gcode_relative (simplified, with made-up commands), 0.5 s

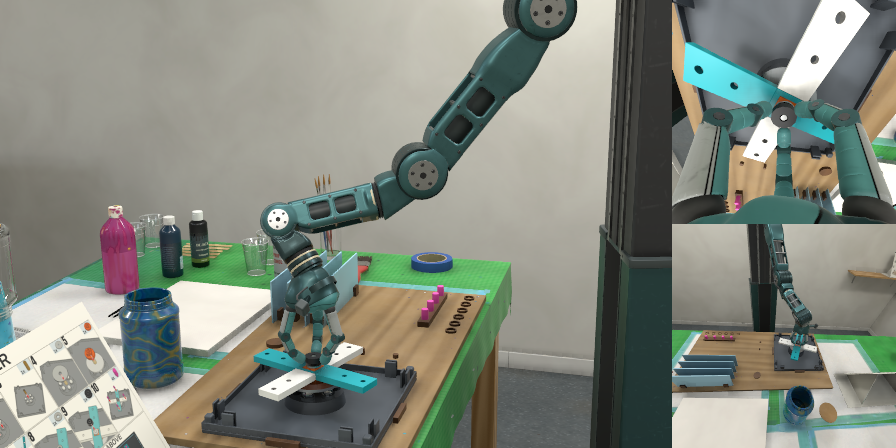R 478 95 117, 1 0 -100, 81 -58 1, 32, tips 0 -25 152, 20 12 152, -21 12 152. Base. Camera 333 1608 753, 6 -97 -25, -100 -6 -3

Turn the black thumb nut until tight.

G91 G1 X0.0 Y0.2 Z0.2 A-0.4 B0.4 C55.7 S31.7
